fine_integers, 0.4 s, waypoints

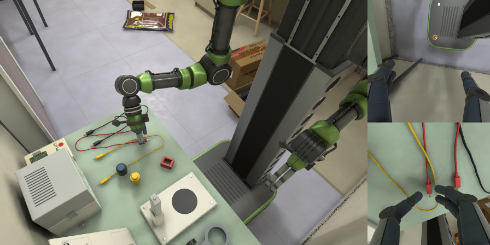R 412 -225 41, -11 3 -99, -42 -91 2, 24, tips 0 -21 146, 12 20 147, -12 20 147. L 93 220 67, 20 0 -98, -98 0 -20, 126, tips 0 75 145, 12 -74 147, -12 -74 147. Base. Camera 624 283 873, -38 -46 -81, -81 59 4
41231,-22516,4084,-30570,6784,1782,2416,0,-2120,14569,1152,2011,14653,-1151,2000,14694,9282,22036,6711,-21202,21169,-2154,12610,0,7519,14543,1152,-7409,14653,-1151,-7409,14653,0,0,0

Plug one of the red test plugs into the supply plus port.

41482,-22455,3809,-30812,6005,1660,1507,0,-1720,14469,1152,1661,14603,-1151,1700,14594,9301,22054,6704,-21188,21167,-2163,12610,0,7520,14542,1152,-7410,14652,-1151,-7410,14652,4,10,-1
